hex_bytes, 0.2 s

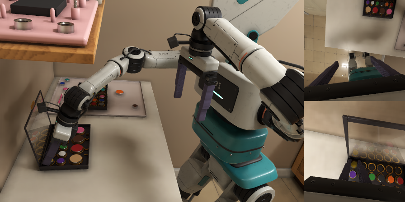R -285 650 694, -39 92 -7, -17 0 99, 25. L 158 390 699, 0 100 0, -40 0 92, 128. Base. Camera 683, 6 49 87, 99 -11 0

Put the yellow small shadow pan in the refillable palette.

7F77FE811800800800FFF800800800800800800000800800800
